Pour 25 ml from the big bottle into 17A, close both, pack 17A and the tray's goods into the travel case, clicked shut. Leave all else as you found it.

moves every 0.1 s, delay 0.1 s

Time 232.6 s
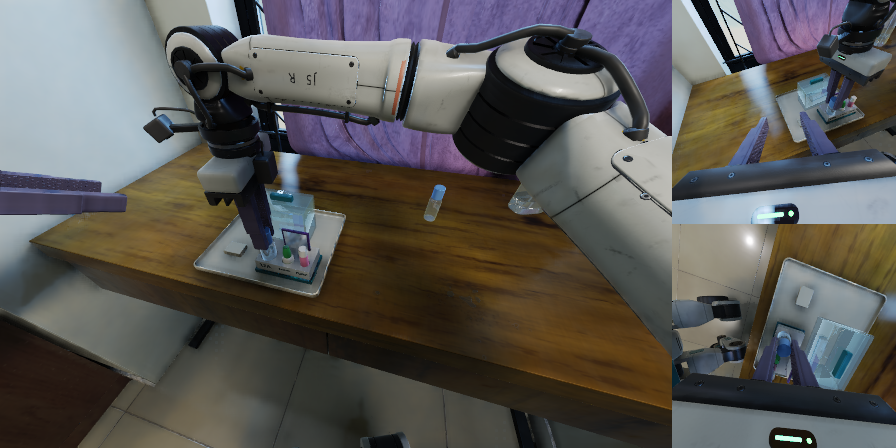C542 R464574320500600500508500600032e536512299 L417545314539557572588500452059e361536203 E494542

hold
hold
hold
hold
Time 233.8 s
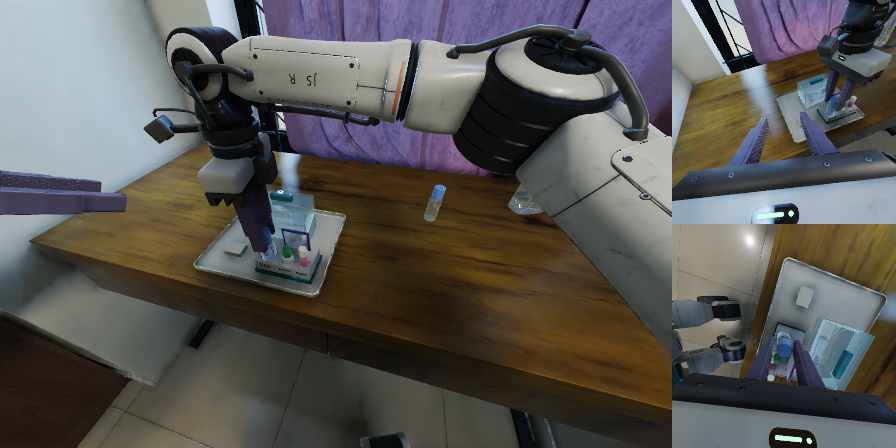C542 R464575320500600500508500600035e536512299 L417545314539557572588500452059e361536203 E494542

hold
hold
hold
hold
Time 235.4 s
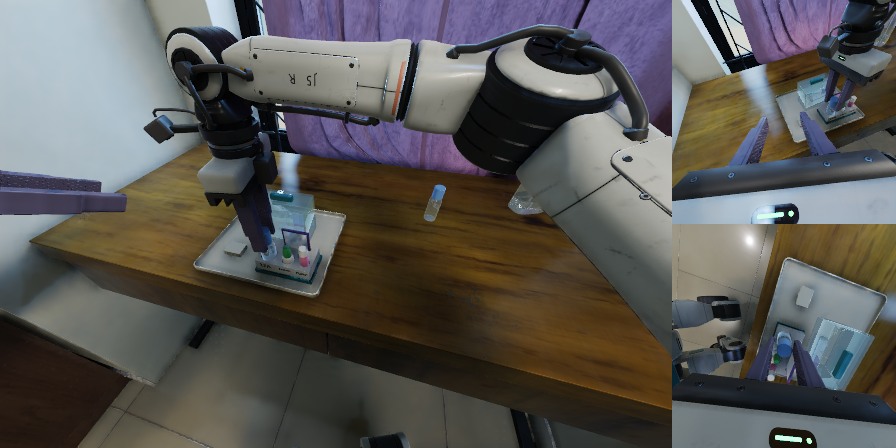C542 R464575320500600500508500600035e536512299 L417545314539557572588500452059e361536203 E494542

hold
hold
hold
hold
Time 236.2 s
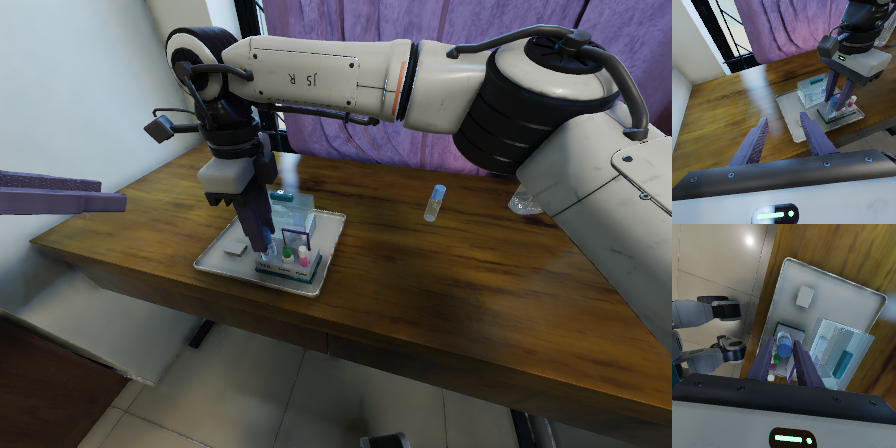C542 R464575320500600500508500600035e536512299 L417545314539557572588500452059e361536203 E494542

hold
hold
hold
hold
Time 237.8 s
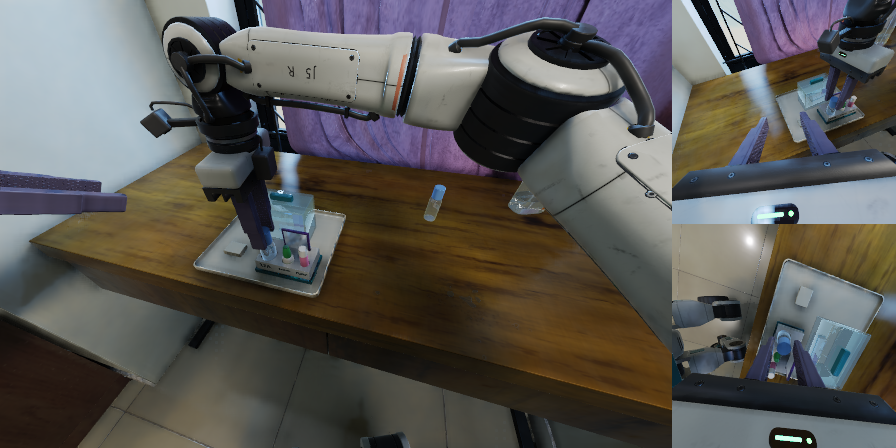C542 R464572320500600500508500600035e536511298 L417545314539557572588500452059e361536203 E494542

R504474507501502508500
R508476514501502515503
R511481520502503523500e560502509
R513487525503505529504
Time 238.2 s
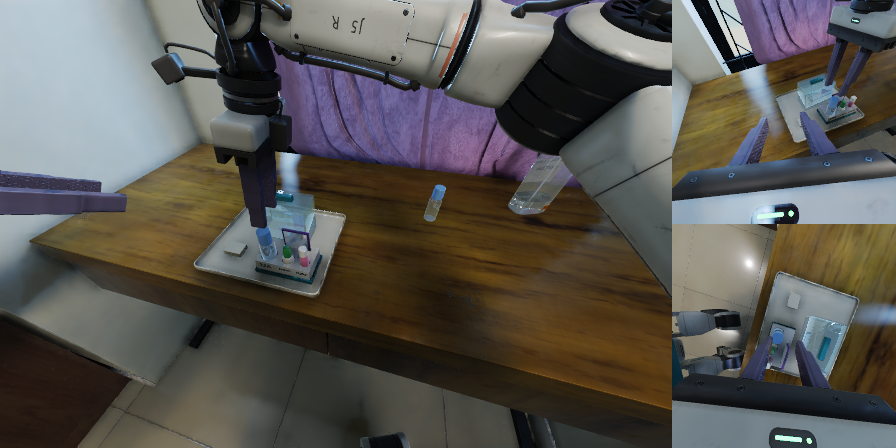C542 R467560326477597503512500599044e553508300 L417545314540557572588500452059e361536203 E494542

R515490528504505532500
R516490529505505532500
R515490526505505529500
R513490522505504525500
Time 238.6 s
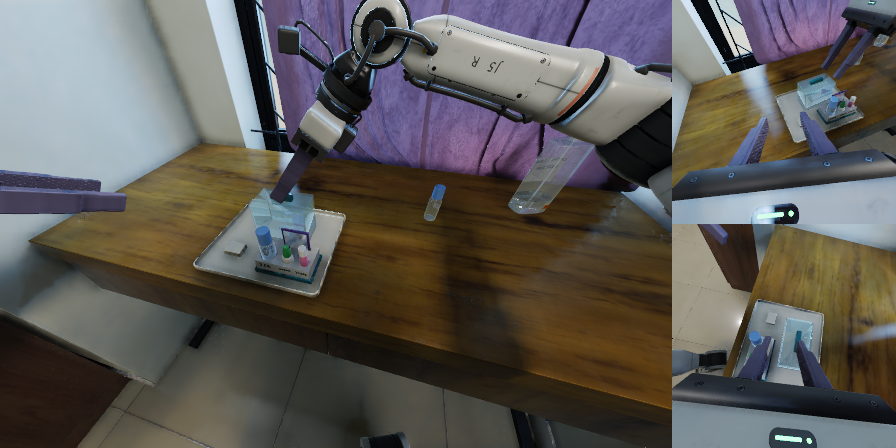C542 R473556337439579512519500598048e578518301 L417544314540557572588500452059e361536203 E494542

R510493516504503517500
R506496510502502510500
R502498505501501505500
hold
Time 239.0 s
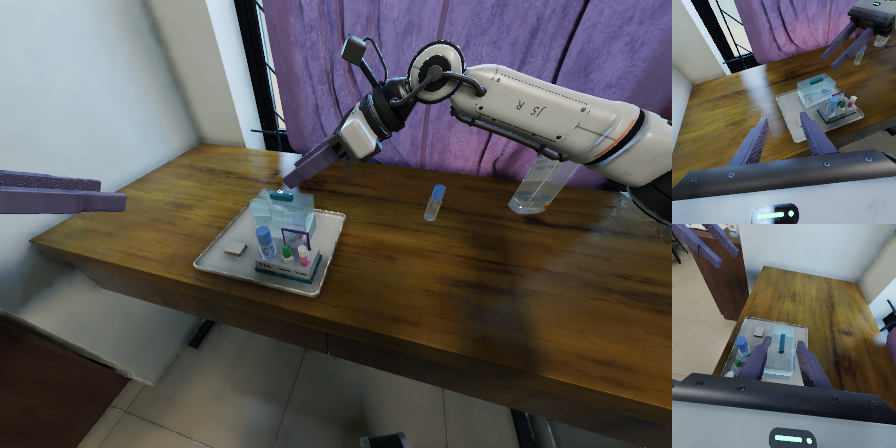C542 R477553343424562518523500597048e593529297 L417545314540557572588500452059e361536203 E494542

hold
hold
hold
hold
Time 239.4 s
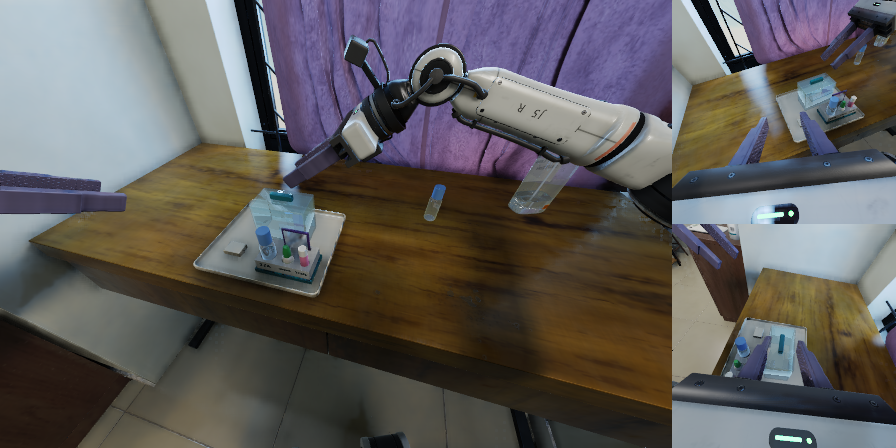C542 R477553343423561518523500597048e593529297 L417545314539557572588500452059e361536203 E494542

hold
hold
hold
R498503500
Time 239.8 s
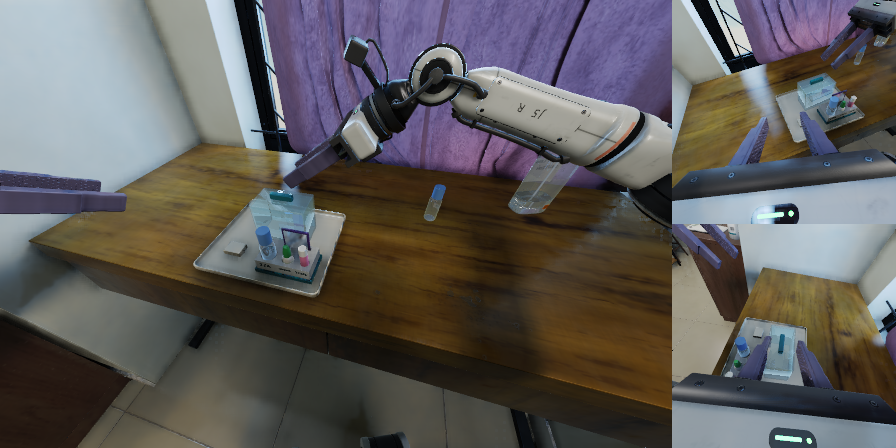C542 R477553343423562518523500597048e593529297 L417545314539557572588500452059e361536203 E494542

R496506501
R492511502
R488515502
R485518502
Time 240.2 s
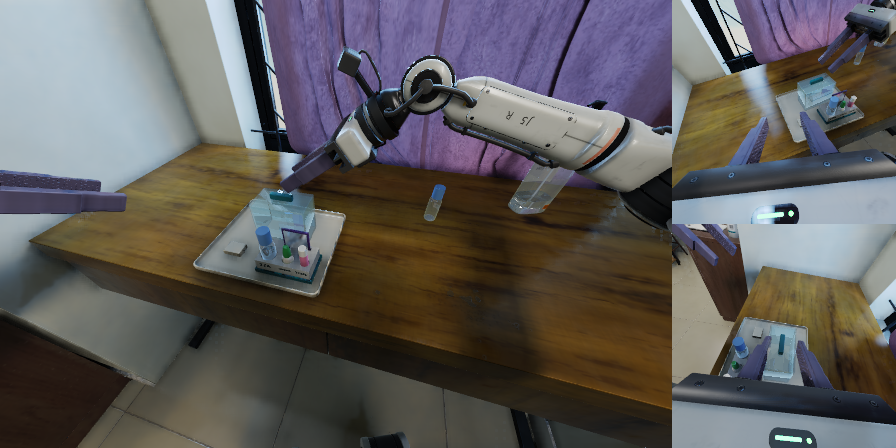C542 R474557344423562518523500597048e592530298 L417545314539557572588500452059e361536203 E494542

R484519503
R486516504
R489512503
R493507501
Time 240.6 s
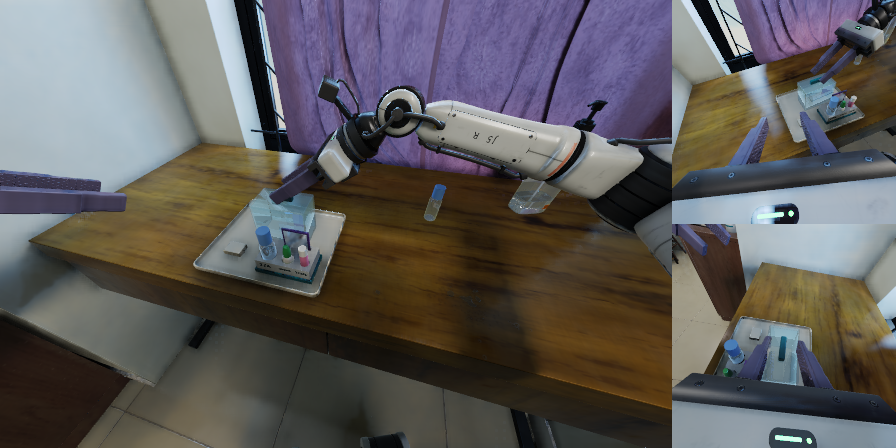C542 R468564345423562518523500597048e587533300 L417545314539557572588500452059e361536203 E494542

R496503501
hold
hold
R500500500500500500460
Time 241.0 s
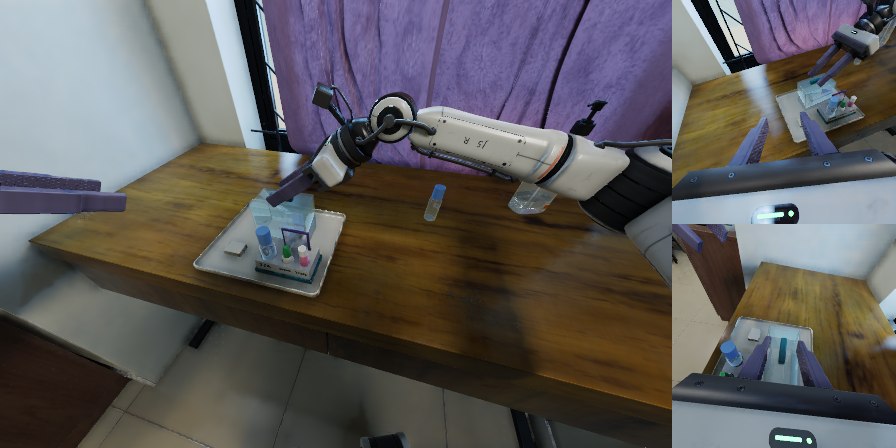C542 R466566345423562518523500597048e585534301 L417545314539557572588500452059e361536203 E494542

R500500500500500500460
R500500500500500500460
hold
hold
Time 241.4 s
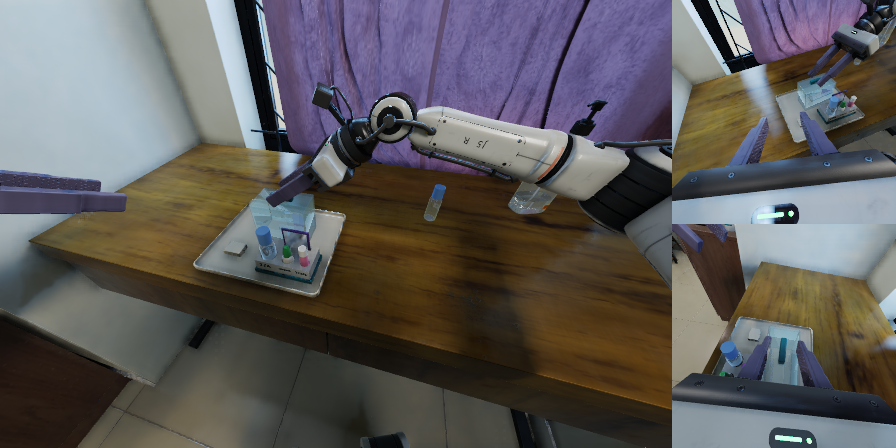C542 R466566345423562518523500597031e585534301 L417545314539557572588500452059e361536203 E494542

R500500500500500500469
hold
hold
hold
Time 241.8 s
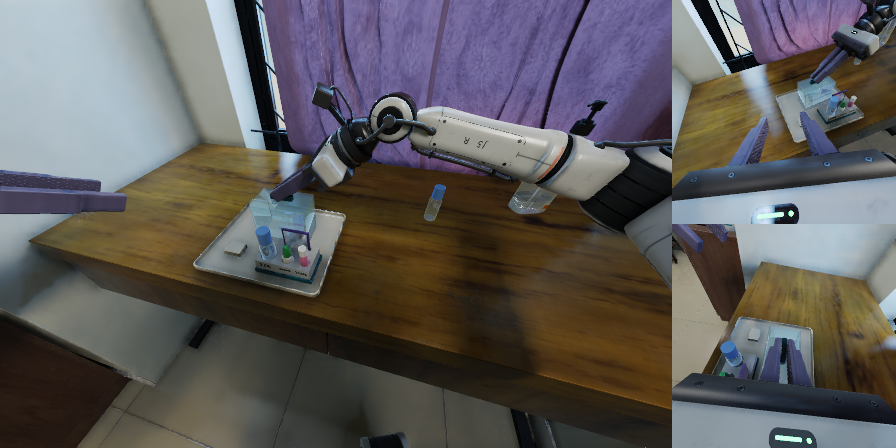C542 R466566345423562518523500597011e585534301 L417545314539557572588500452059e361536203 E494542

hold
hold
hold
hold
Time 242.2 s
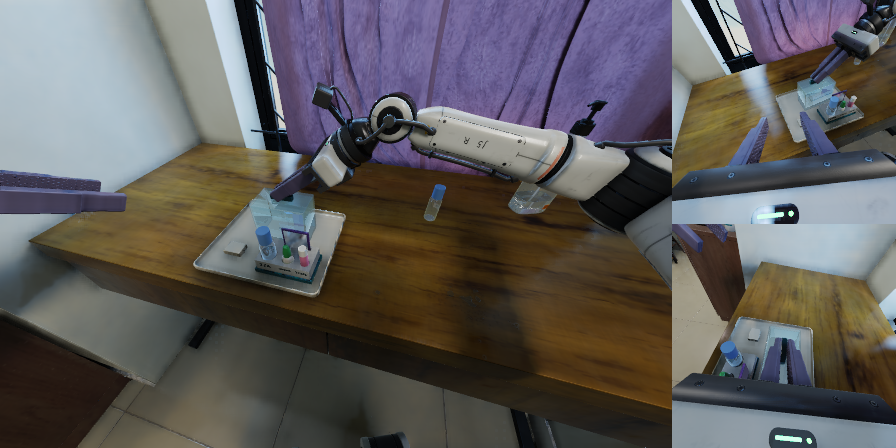C542 R466566345423562518523500597011e585534301 L417545314539557572588500452059e361536203 E494542

hold
R500499500
R500496500
R500491500
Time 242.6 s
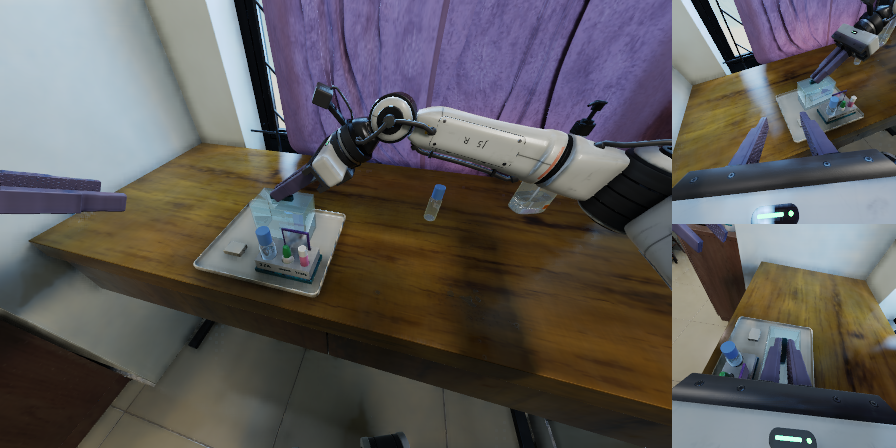C542 R466565345423562518523500597011e585534301 L417545314539557572588500452059e361536203 E494542

R500482500
R500473499
R501468495e499482499
R502465491e502480497
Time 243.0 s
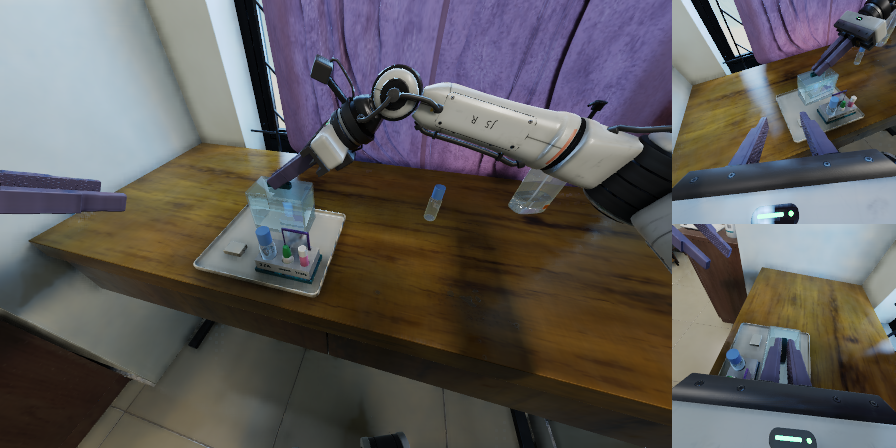C542 R466556345423562518523500597011e584531301 L417545314539557572588500452059e361536203 E494542

R503466485e505480495
R504469478500501500500e507482494
R505474471e511483492
R506480467 L500500500
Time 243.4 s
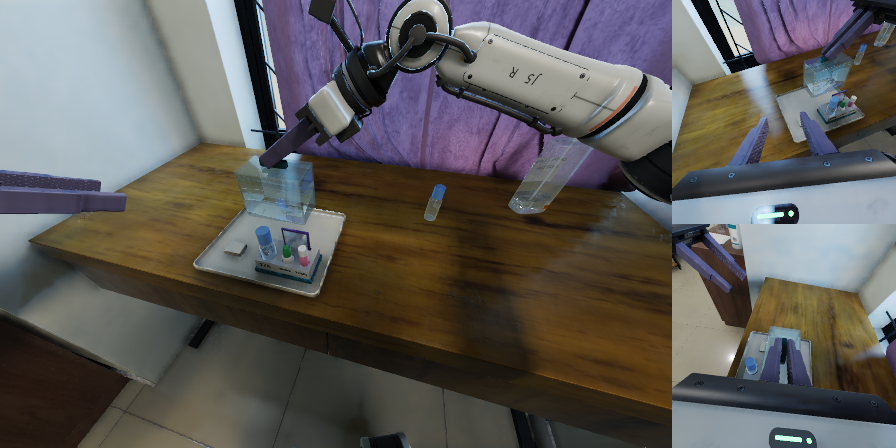C542 R468541337424562519524499597011e586522299 L417544314540557572588500452059e361536203 E494542

R506486467499501500500
R505490471
R504493479
R503497488
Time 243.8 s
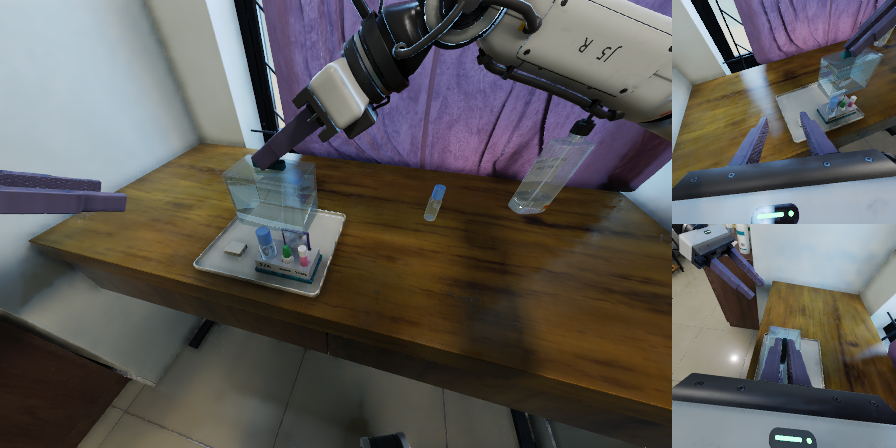C542 R470536323424562520525500597011e592516295 L417545314540557572588500452059e361536203 E494542

R501501494
R499505498
R499510500
R500515500
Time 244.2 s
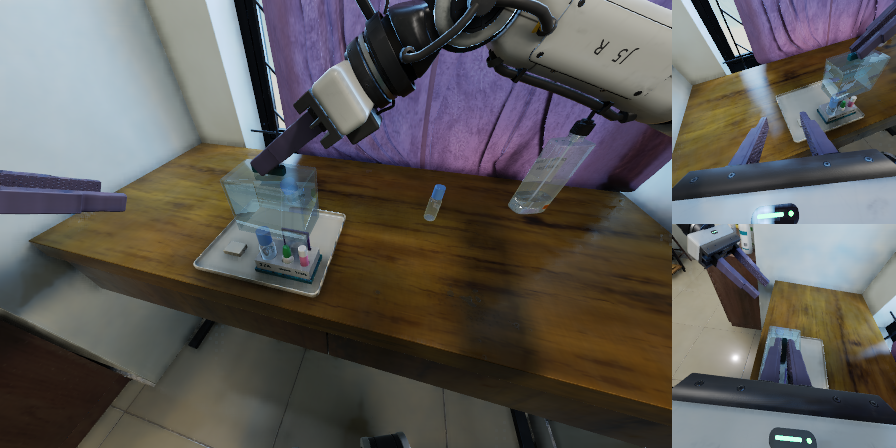C542 R471537321424562520525500597011e593516294 L417545314539557572588500452059e361536203 E494542

R501520500
R500522500
R500523501
R500523500
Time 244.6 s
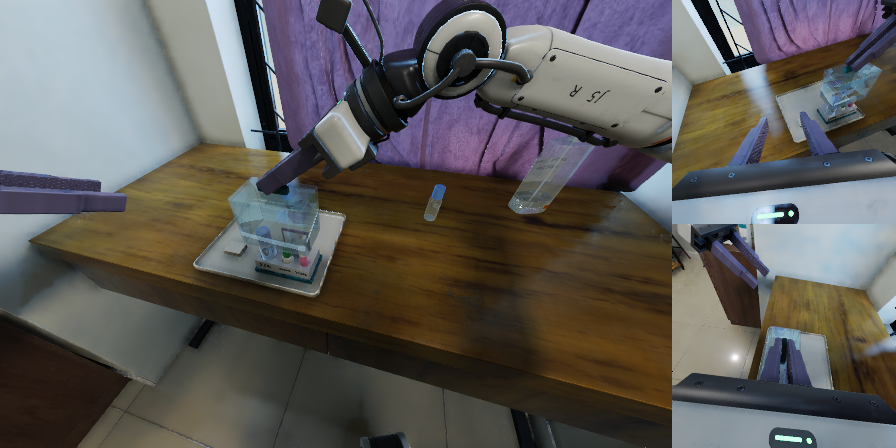C542 R471546321424562520525500597011e594520295 L417545314539557572588500452059e361536203 E494542

R500520500
R500517500
R500512500
R500507500
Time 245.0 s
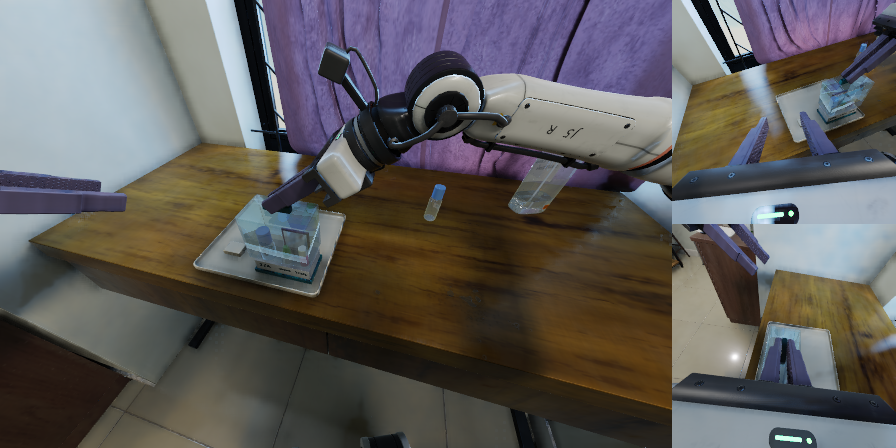C542 R471555321424562520525500597011e595525295 L417545314539557572588500452059e361536203 E494542

R501503500
hold
R500500500
hold
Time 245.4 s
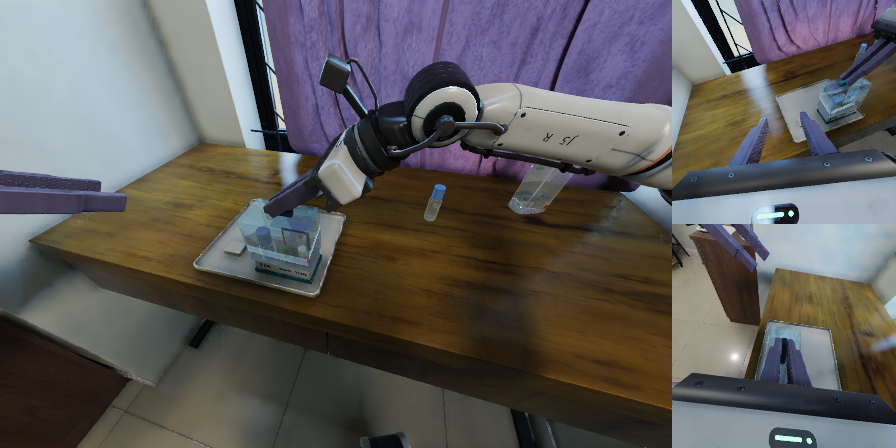C542 R471556321424562520525500597011e596525295 L417545314539557572588500452059e361536203 E494542

hold
hold
hold
hold
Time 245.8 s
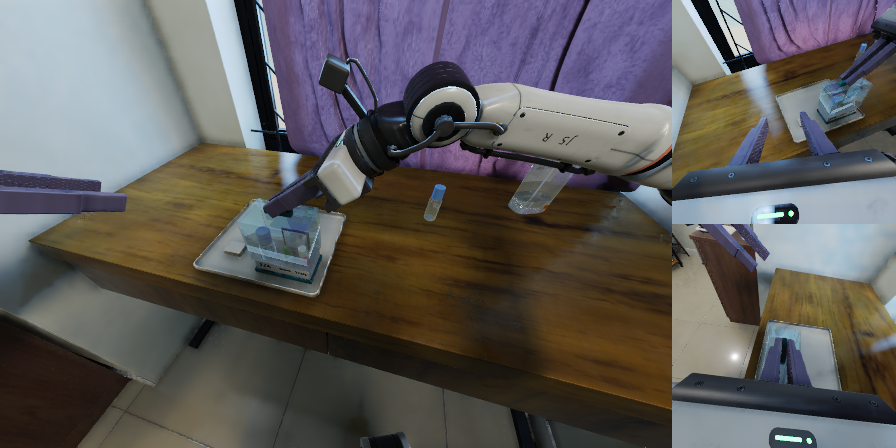C542 R471556321424562520525500597011e595525295 L417545314539557572588500452059e361536203 E494542

hold
hold
R500501500
R500504500
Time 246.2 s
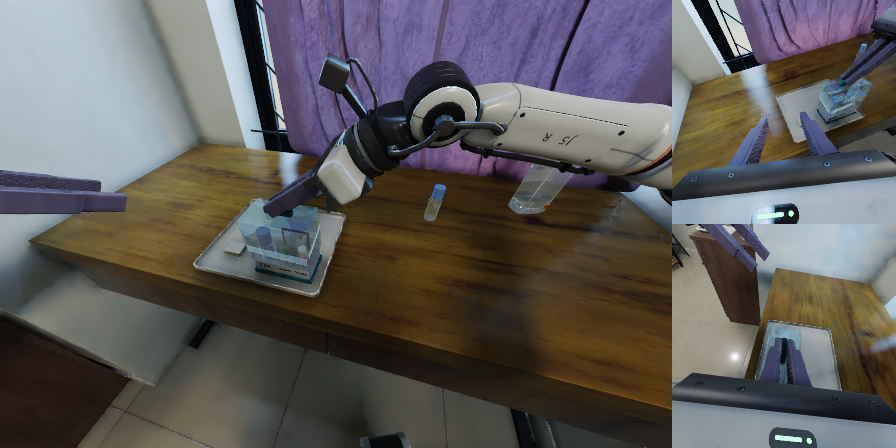C542 R471556321424562520525500597011e595525295 L417545314539557572588500452059e361536203 E494542

R500506500
R500506500
R500505500
R500505500
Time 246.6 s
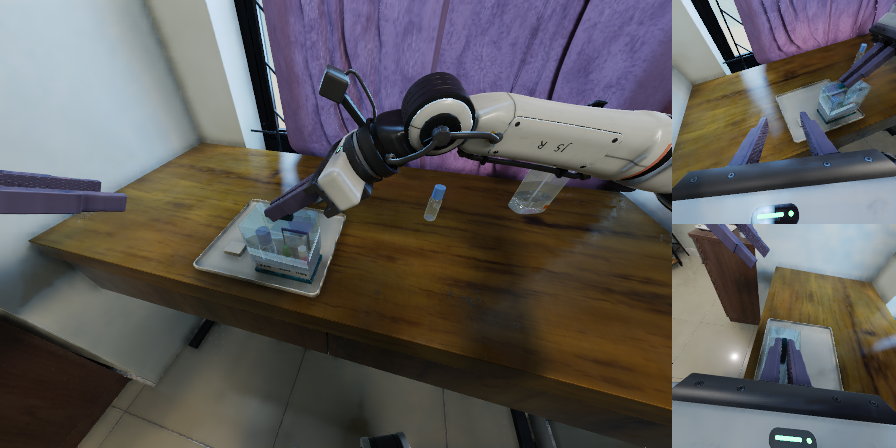C542 R471558321424562520525500597011e596526295 L417545314539557572588500452059e361536203 E494542

R500505500e502498499
R500505500
R501505500
R501506500
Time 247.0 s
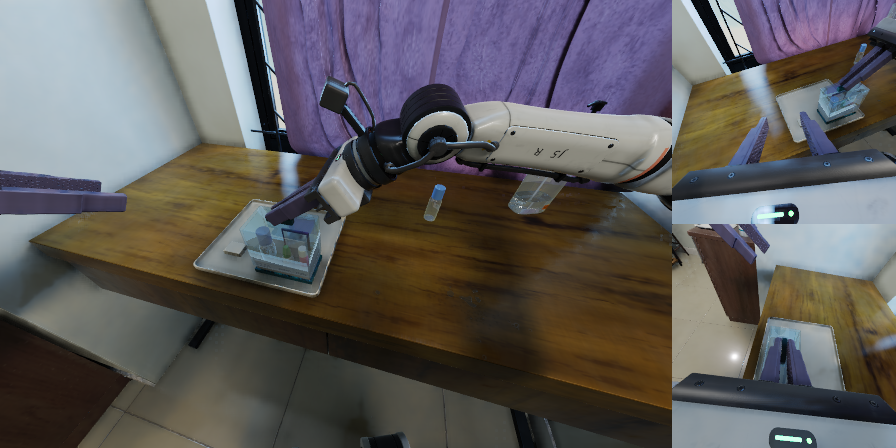C542 R471560321424562520525500597011e596526295 L417545314539557572588500452059e361536203 E494542

R500506500
R500505500
hold
hold
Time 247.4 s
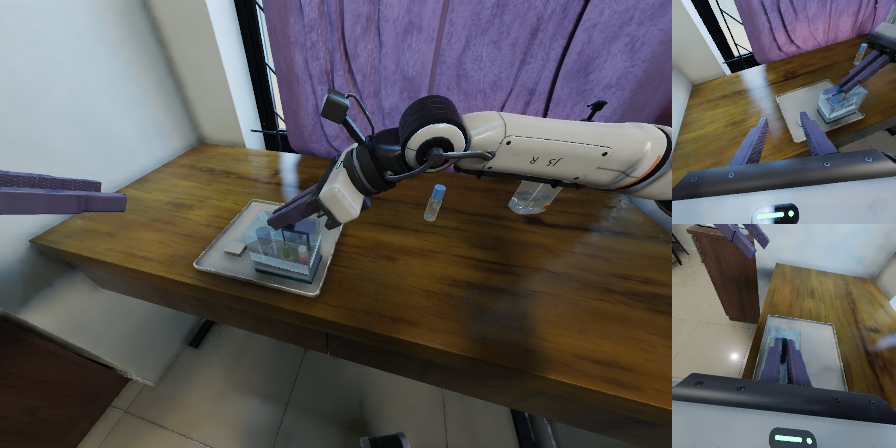C542 R471563321424562520525500597011e596527295 L417545314539557572588500452059e361536203 E494542

hold
R500502500
R500504500
R500507500
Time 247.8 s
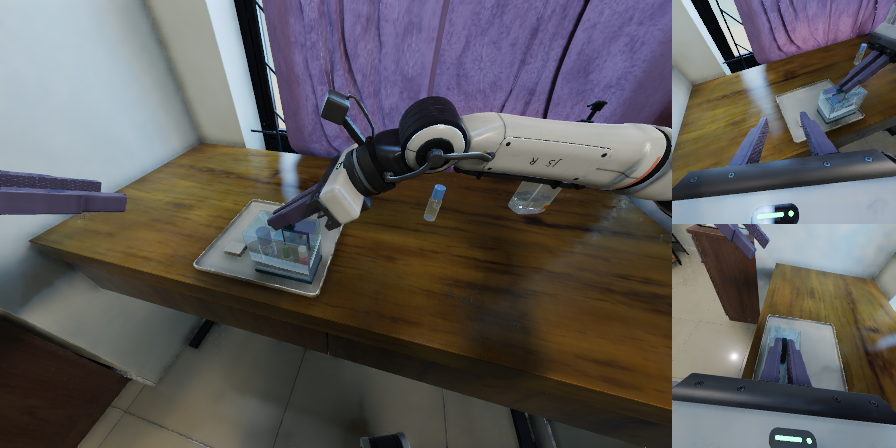C542 R471563321424562520525500597011e596528295 L417545314539557572588500452059e361536203 E494542

R500510500
R500514500
R500517500
R500519500
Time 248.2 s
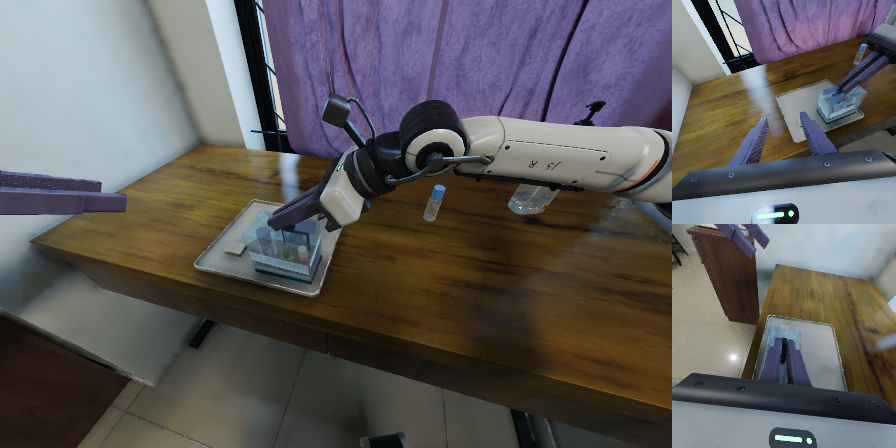C542 R471563321423561520525499597011e596528296 L417545314539557572588500452059e361536203 E494542

R500520500
hold
hold
R500518500
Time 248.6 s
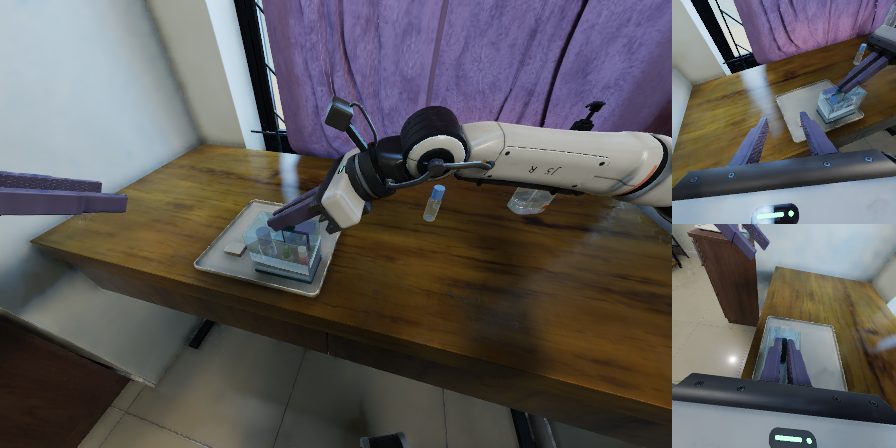C542 R471563322422559521525499597011e597529295 L417545314539557572588500452059e361536203 E494542

R500515500
R500511500
R500506500
R500504500
